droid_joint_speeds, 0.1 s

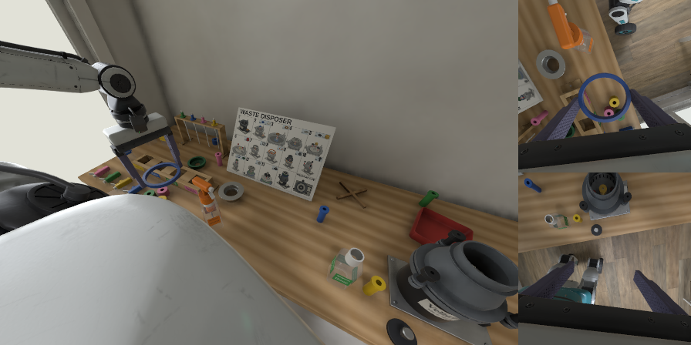R joints 139 52 -103 122 -51 97 -111, 312 -203 355, 0 0 -100, 0 -100 0, 128. L joints 45 133 -61 119 112 -70 -96, 197 552 209, 1 1 -100, -100 -8 -1, 107. Torso joints 369. Base. Head 45 42. Camera 129 59 565, 53 52 -67, 71 -71 0

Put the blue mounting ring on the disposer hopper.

[-0.01, -0.01, 0.00, -0.01, 0.00, 0.00, 0.00, 0.00, -0.30, -0.15, 0.80, -0.14, 0.30, -0.45, 0.69, 0.24, 0.000, 0.000, 0.000, 0.00, 0.00, 0.00]
